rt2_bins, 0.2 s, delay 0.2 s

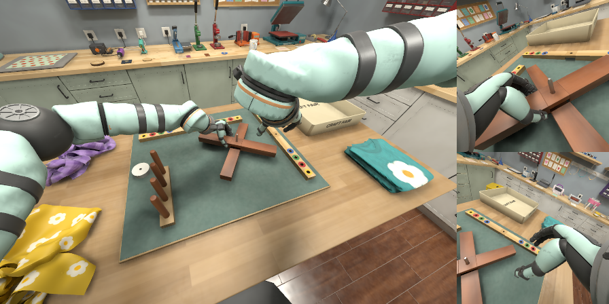R 468 -147 215, 37 11 -92, 26 -96 0, 59, tips 13 4 105, 20 75 105, 5 76 105. L 613 -46 50, -14 -41 -90, -94 34 -1, 34, tips 12 -12 105, 20 -59 106, 4 -59 105. Base. Head -5 37. Camera 176 -7 456, 68 -6 -73, -8 -100 1

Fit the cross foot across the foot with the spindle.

0 128 128 128 128 128 128 66 128 128 128 128 128 128 128 128 128 128 129 124 128 128 128 195 128 128 128 128 128 128 128 128 128 128 128 128 128 128
